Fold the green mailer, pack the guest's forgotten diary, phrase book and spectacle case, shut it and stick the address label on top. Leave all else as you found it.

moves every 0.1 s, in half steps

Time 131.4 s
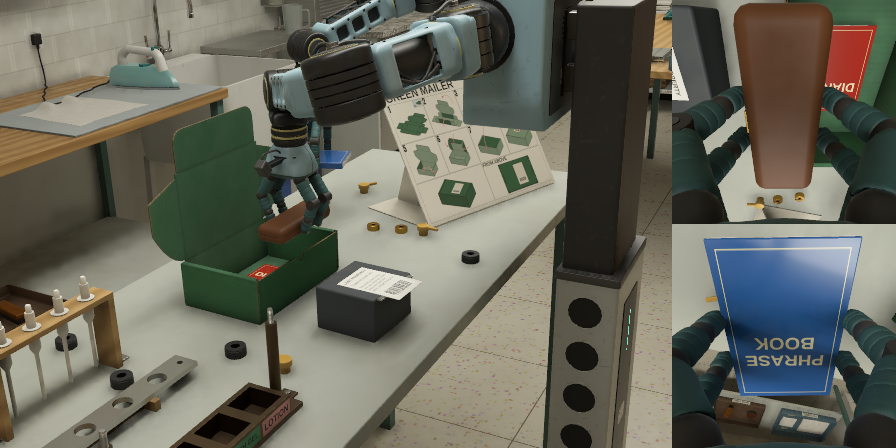C521 R483622682500600501482501402084t519450631i519550631m481550631r481450632e547542718 L476622592500600501415500553049t519532630i519467631m481467631r481532631e499551521

R573498400498434500500e497486494
R576498407500426500500e497488494
R570498410500424500500e492494487
R545498413498422500500e481500473
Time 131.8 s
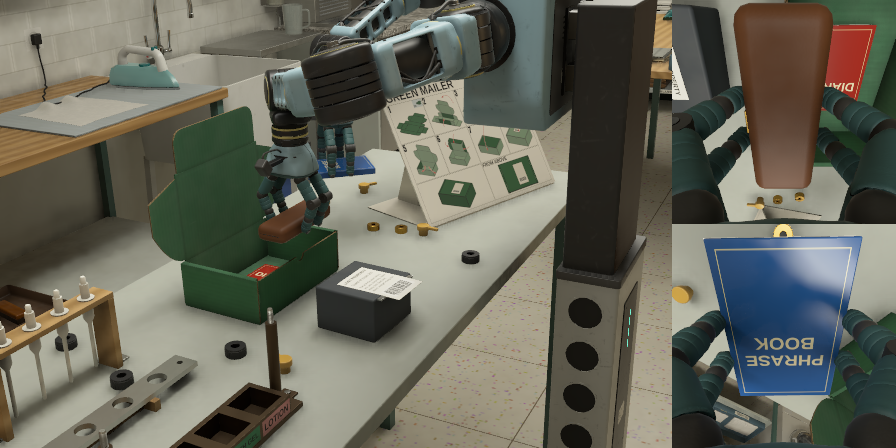C521 R495621665500600501525501403084t519450631i519550631m481550631r481450632e546539717 L476622592500600500415500553049t519532630i519467631m481467631r481532631e499551521

R522500418498422500500
R502500422498422500500
R493502425500422500500
R489500424500422500500
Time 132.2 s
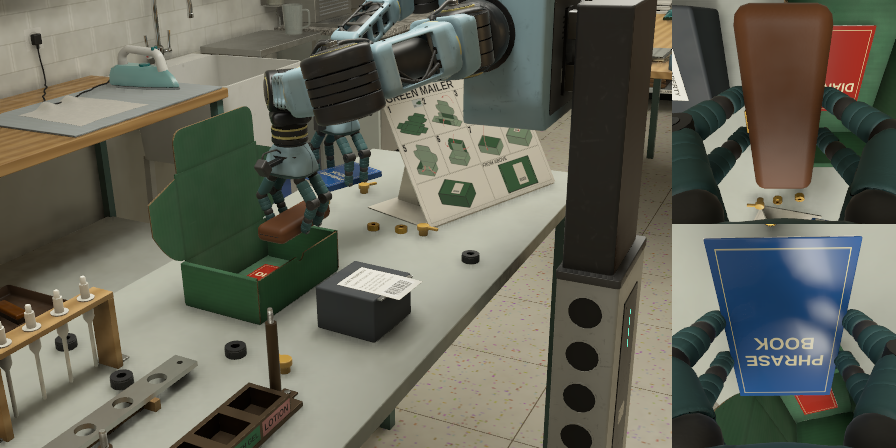C521 R495622651500600500567500426084t519450631i519550631m481550631r481450632e541541710 L476622592500600500415500553049t519532630i519467631m481467631r481532631e499551521

R489500428500428500500
R492498449500450500500
Re491500477
hold
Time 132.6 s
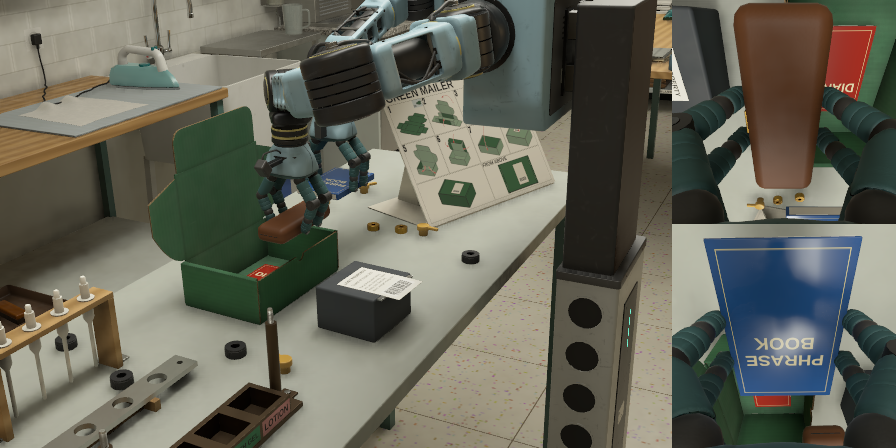C521 R494622643501600501585500447084t519450631i519550631m481550631r481450632e537543702 L476622592500600501415500553049t519532630i519467631m481467631r481532631e499551521

hold
R504498502
hold
hold
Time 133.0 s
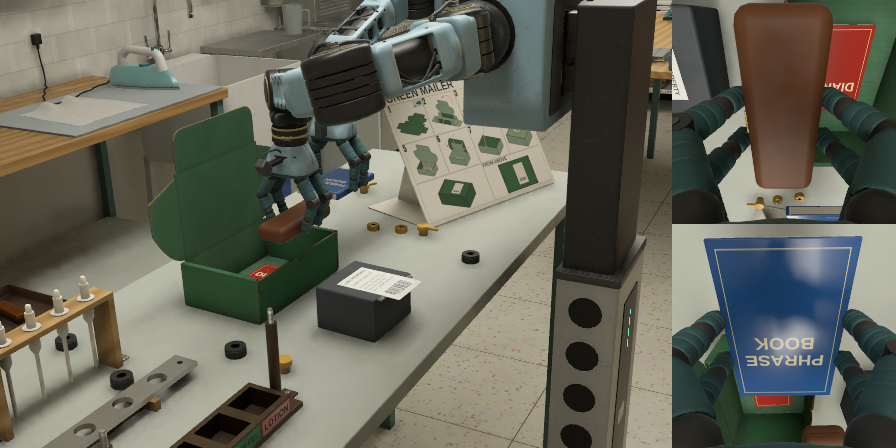C521 R494622643500600500585500447084t519450631i519550631m481550631r481450632e537543702 L476622592500600500415500553049t519532630i519467631m481467631r481532631e499551521

R504500502 L504498500
L506498503
hold
hold
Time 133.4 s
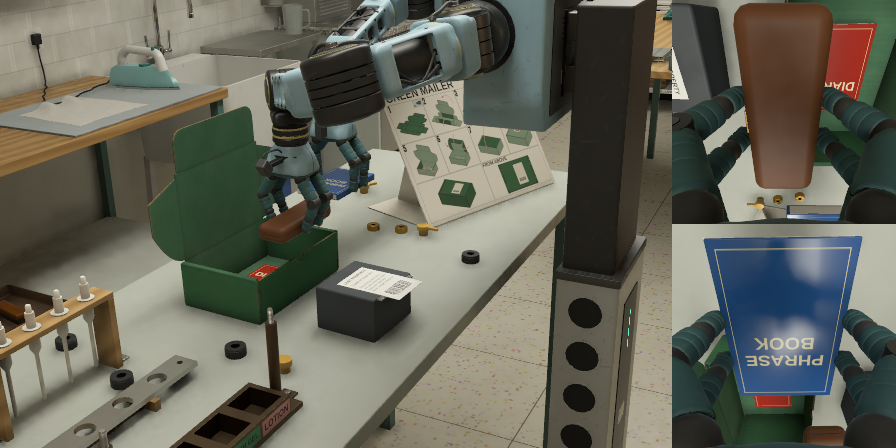C521 R494622643500600500585500447084t519450631i519550631m481550631r481450632e538543702 L476622593500600500415500553049t519532630i519467631m481467631r481532631e499551521

hold
hold
B500503500
B499511500
B497522500
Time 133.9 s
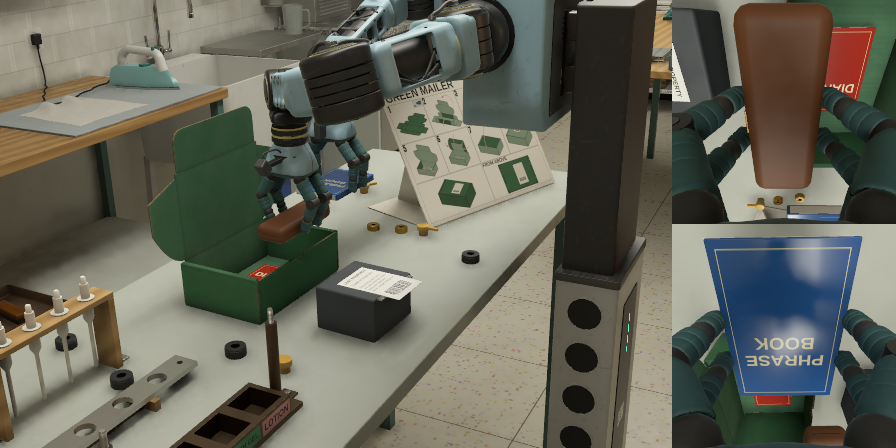C521 R493622642500600500585500447084t519450631i519550631m481550631r481450632e537543700 L476622591500600500415500553049t519532630i519467631m481467631r481532631e498551520

B495534500
B494543500
B493550500
B492553501
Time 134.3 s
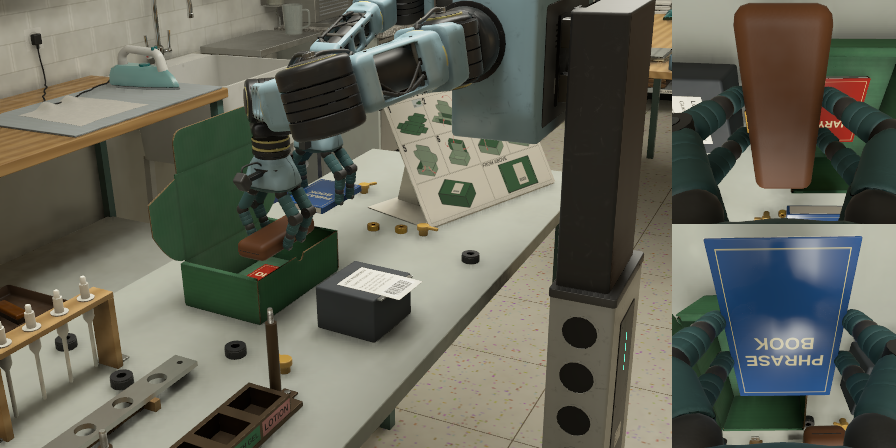C521 R486622623500600500585500447084t519450631i519550631m481550631r481450632e530543685 L468622573500600500415500553049t519532630i519467631m481467631r481532631e492551504

B492553501
B493549500
B495543500
B496535500
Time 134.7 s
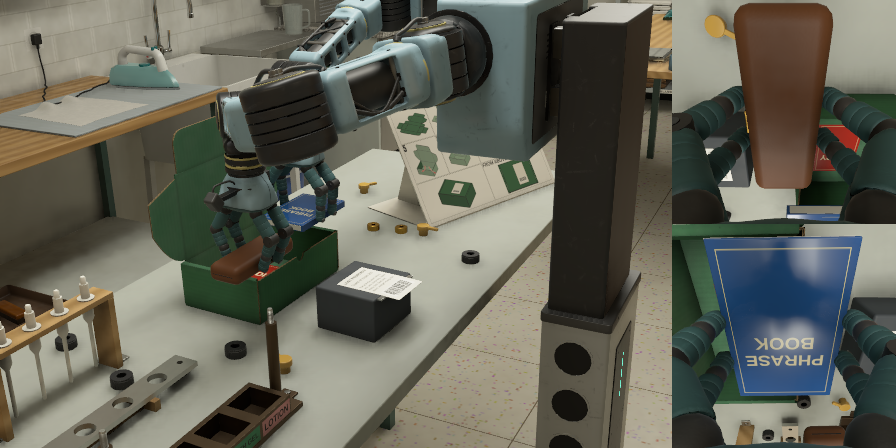C521 R478622604500600501585500447084t519450631i519550631m481550631r481450632e523543665 L461622553500600501415500553049t519532630i519467631m481467631r481532631e484551484

B497525500
B498513500
hold
hold
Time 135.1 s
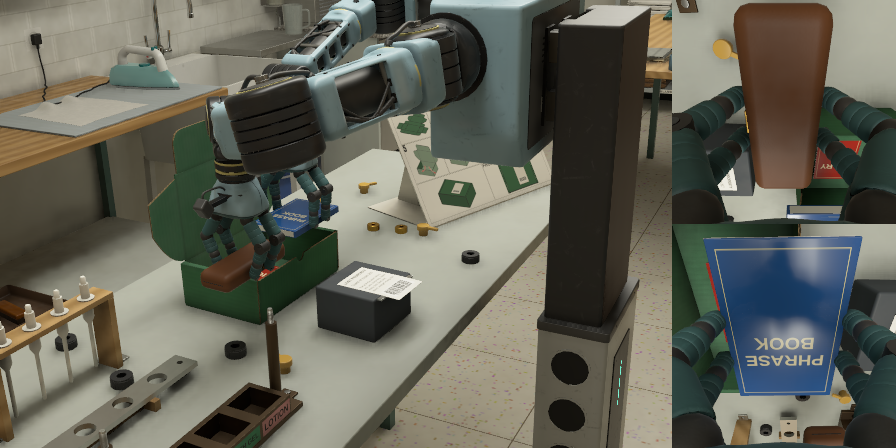C521 R476622600500600501585500447084t519450631i519550631m481550631r481450632e520543659 L459622549500600501415500553049t519532630i519467631m481467631r481532631e481551478

hold
hold
hold
hold
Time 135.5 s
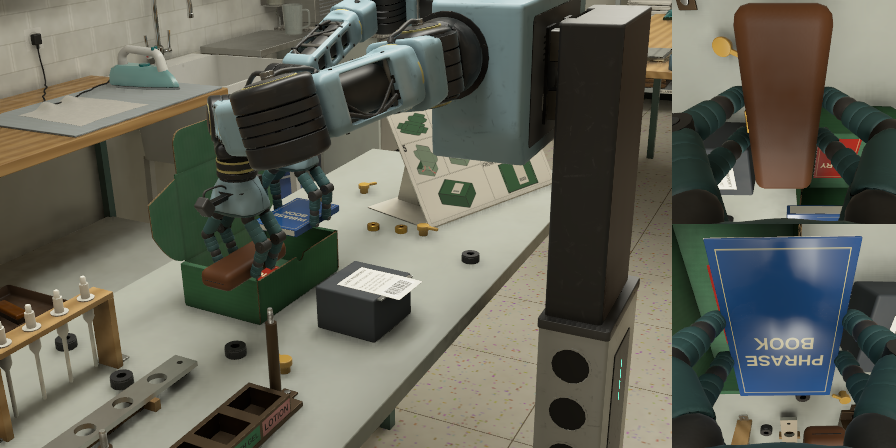C521 R476622600500600501585500447084t519450631i519550631m481550631r481450632e520543659 L459622549500600501415500553049t519532630i519467631m481467631r481532631e482551478

hold
hold
hold
hold
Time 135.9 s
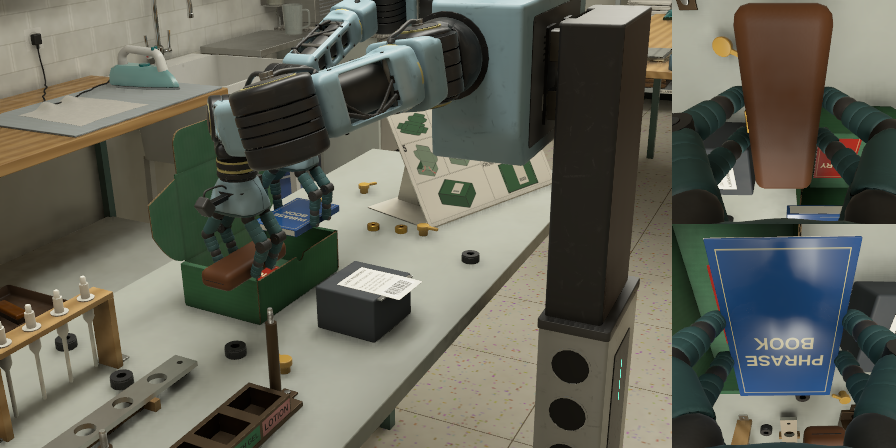C521 R476622600500600500585500447084t519450631i519550631m481550631r481450632e520543659 L459622550500600500415500553049t519532630i519467631m481467631r481532631e481551478

hold
R498500502
R468508514
R438520529
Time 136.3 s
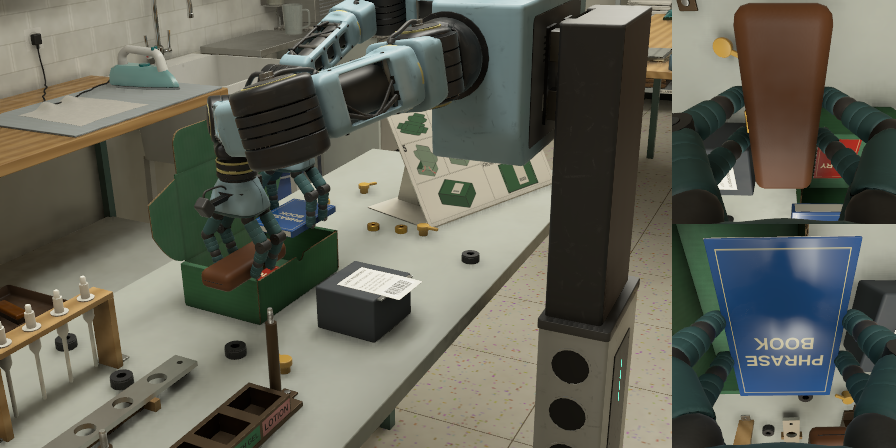C521 R473623601500600500585500447084t519450631i519550631m481550631r481450632e520544658 L459622549500600501415500553049t519532630i519467631m481467631r481532631e482551478

R423536535
R430550532500498502500
R449564522
R470574512e494546467
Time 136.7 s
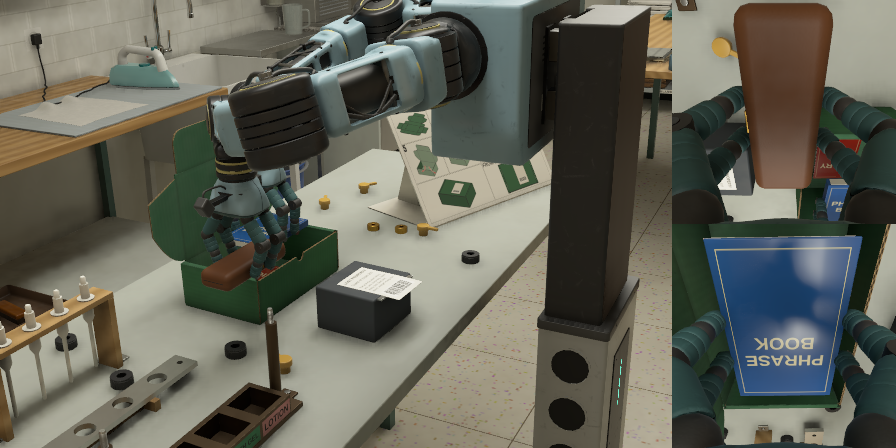C521 R461632606501600500585499448084t519450631i519550631m481550631r481450632e518552653 L459622549500600500415500553049t519532630i519467631m481467631r481532631e482551478

R489578507
R498576504
R502568502
R504558500
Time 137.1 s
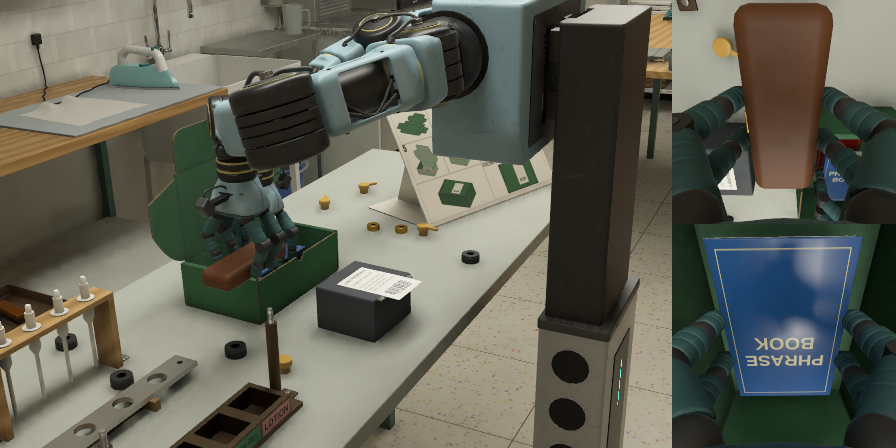C521 R460645606500600500585500448084t519450631i519550631m481550631r481450632e518559649 L459622549500600500415500553049t519532630i519467631m481467631r481532631e482551478

R504548500
R504538500
R504522500
hold
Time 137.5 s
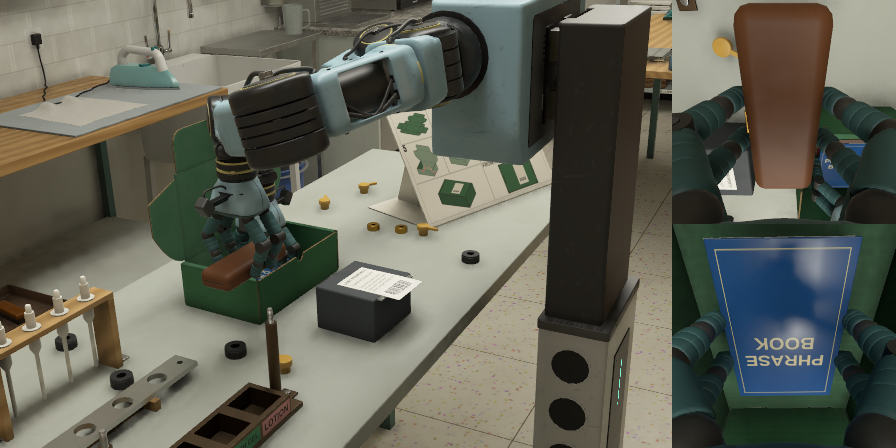C521 R460651606500600500585500448084t519450631i519550631m481550631r481450632e518564646 L459622549500600500415500553049t519532630i519467631m481467631r481532631e482551478

hold
hold
Rt500514500i500480500m500478500r500521500
R502490500t500505501i500493501m500493501r500507501
R504474500t500499500i500501500m500501500r500499500
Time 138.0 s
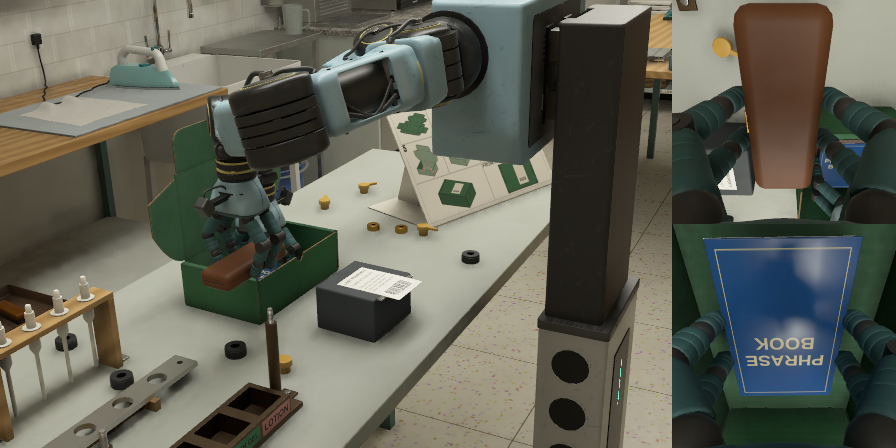C521 R460651606500600500585500448085t519449631i519551631m481551631r481450632e518564646 L459622549500600500415500553049t519532630i519467631m481467631r481532631e482551478

R506452501t500497500i500503500m500503500r500497500
R508426501t500495500i500505500m500505500r500495500e495450524
R514404502t500493500i500507500m500507500r500493500e498436532
R523392509498500500500i500505500m500505500r500495500e504426545
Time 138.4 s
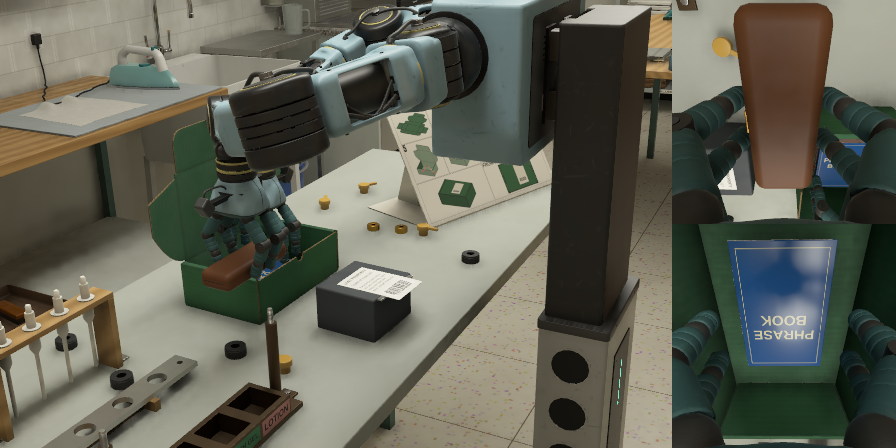C521 R461638606499600500585501448098t519443631i519557631m481557631r481444632e518557651 L459622549500600501415500553049t519532630i519467631m481467631r481532631e482551478

R532388520496500500500t500497500 L504498502
R547400542494500501500 L504498515
R561414564492500503500 L502498532
R572428582489500505500 L502498563
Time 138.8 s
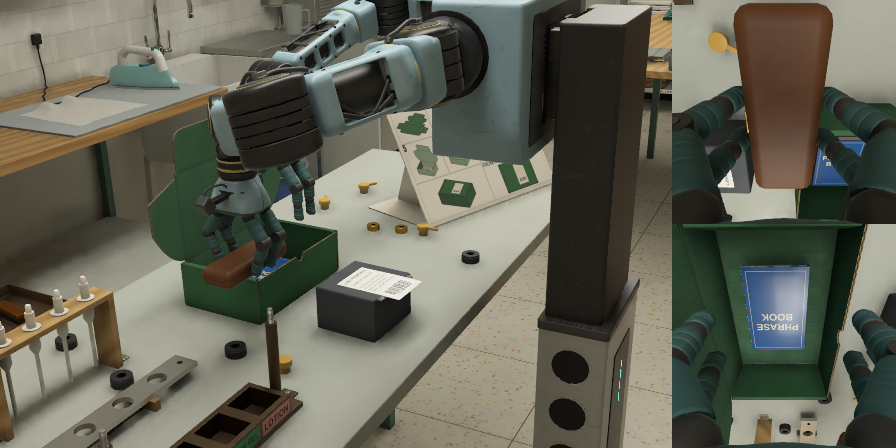C521 R469622614497600497585501448101t519441631i519558631m481559631r481442632e522545665 L459622552500600501415500553049t519532630i519467631m481467631r481532631e480551479

R577434592487500504500e582458615 L501498591
R579436596485500504500e595462609 L502500615
R575434596485500504500 L500500627
R571432594485500506500 L503502633500498500500
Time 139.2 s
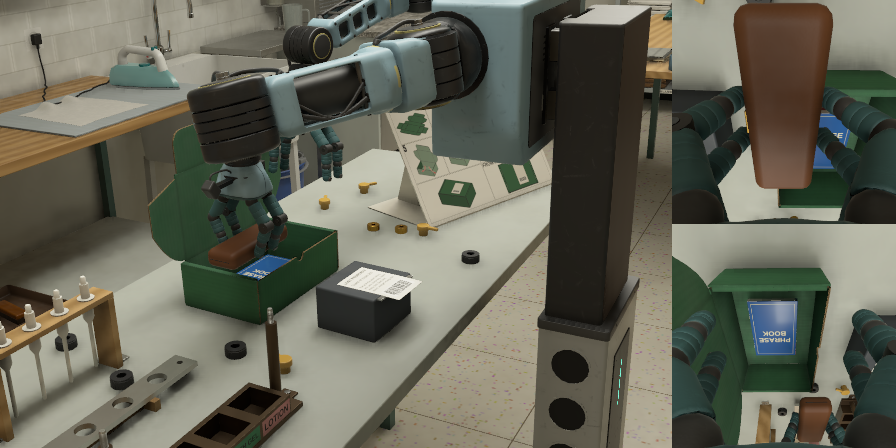C521 R482610630493599488585500448101t519441631i519558631m481559631r481442632e539538684 L459623572500600500415500553049t519532630i519467631m481467631r481532631e467554494

R564432589485500506500 L505504634
R551440575485500504500 L508508632
R539454557490500503500 L506516628502500502500e468516631
R524472535494500501500 L506532614e480516614
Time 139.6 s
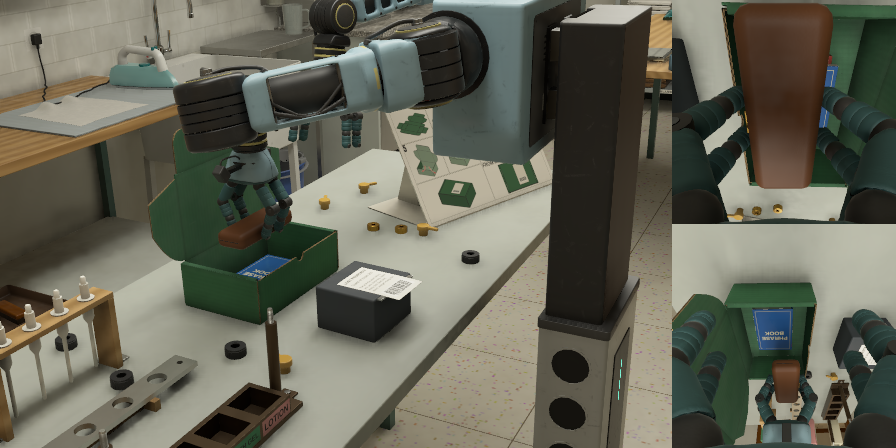C521 R490600642489597480585499448101t519441631i519558631m481559631r481442632e557536696 L460625595500600499415501552049t519532630i519467631m481467631r481532631e458557517

L504548593
L504566563
R502498498 L504580535
R502498496500500500500 L502582512
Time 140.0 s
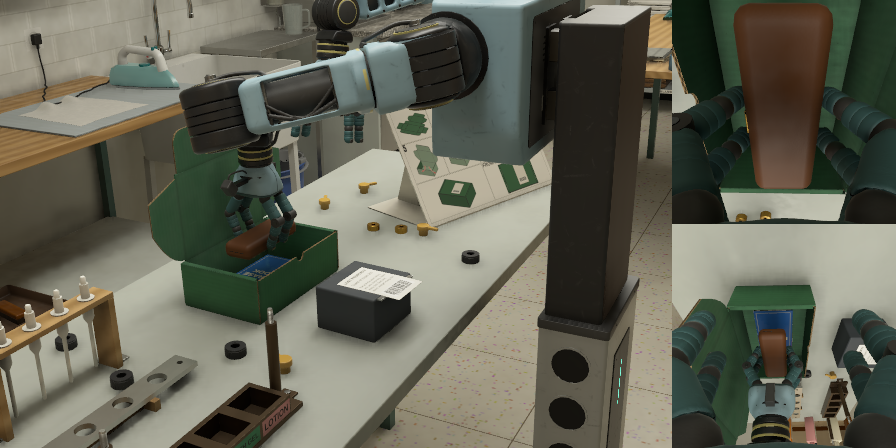C521 R490600644490597480585498448101t519441631i519558631m481559631r481442632e560537697 L460637606500600499415501552049t519532630i519467631m481467631r481532631e458562531

L502574500
L500560498
L500546498
L502530498
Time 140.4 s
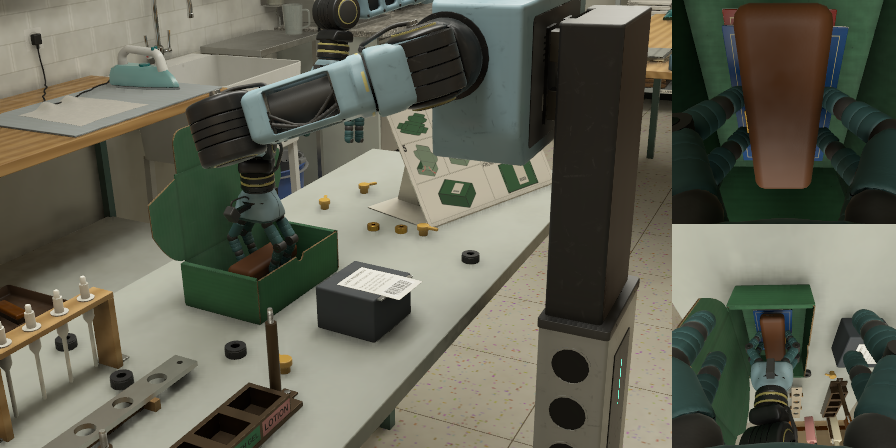C521 R491599643489597480585499448101t519441631i519558631m481559631r481442632e560537697 L460647606500600500415500552049t519532630i519467631m481467631r481532631e459567534

hold
hold
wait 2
L500498498
Rt500505500i500494500m500494500r500505500 Lt500489498i500519496m500518496r500482496
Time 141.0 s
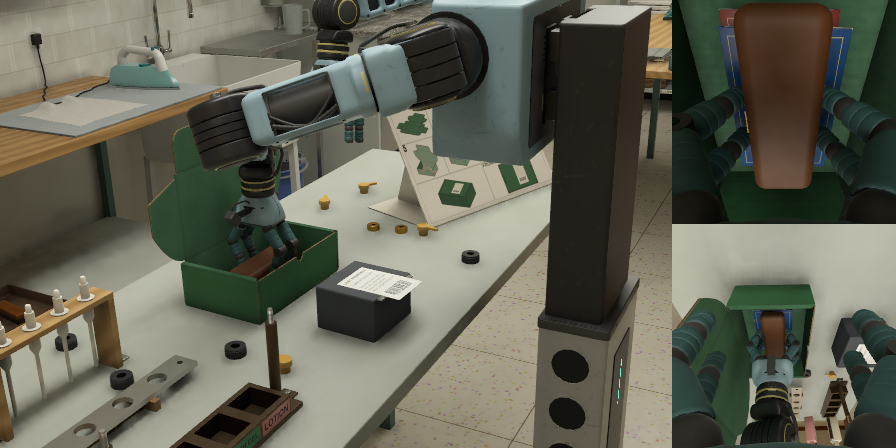C521 R491600643489597480585498448101t519442631i519558631m481559631r481442632e560537697 L460648606500600500415500552049t519532630i519467631m481467631r481532631e459568534

Rt500511500i500488500m500488500r500511500 Lt500496499i500506499m500506499r500494499
Rt500511500m500488500 L502496498t500501500i500499500m500499500r500501500
Rt500511500i500489500m500488500r500510500 Lt500503500i500497500m500497500r500503500
Rt500511500i500489500m500488500r500510500 Lt500505500i500495500m500495500r500505500
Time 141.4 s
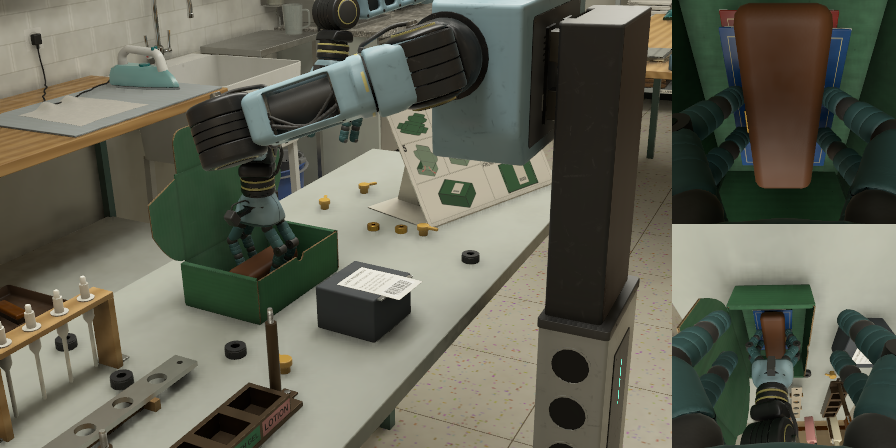C521 R491600643489597480585498448076t519455631i519546631m481546631r481453632e560537697 L460648606500600500415500552054t519535630i519464631m481464631r481535631e459568534

Rt500511500i500489500m500488500r500510500 Lt500509500i500491500m500491500r500509500
Rt500511500i500489500m500488500r500510500 Li500494500m500493500r500507500
Rt500511500i500488500m500488500r500511500 Lt500504500m500496500
Rt500512500i500488500m500488500r500511500
